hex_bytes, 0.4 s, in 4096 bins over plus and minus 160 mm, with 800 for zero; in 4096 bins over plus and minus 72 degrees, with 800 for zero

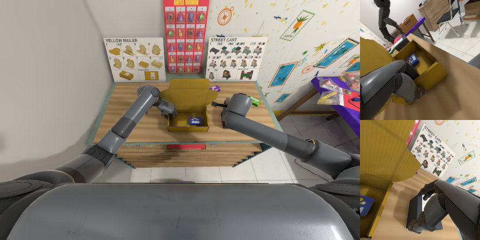R 248 542 388, 1 100 -1, 38 0 93, 71, tips 17 3 124, 28 90 125, 6 91 124, -16 90 121. L -68 628 410, 0 100 0, -100 0 7, 3, tips 17 -38 122, 25 -58 124, 6 -57 123, -13 -57 121. Base. Head 0 58. Camera 675, 0 85 53, 100 0 0

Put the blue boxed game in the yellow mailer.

501CCE84181180589541B8008008008008008008008008008008008007386E98017FD8027FCFE77DD9768A880C70586E80077E83E80D7C280A800800800800800
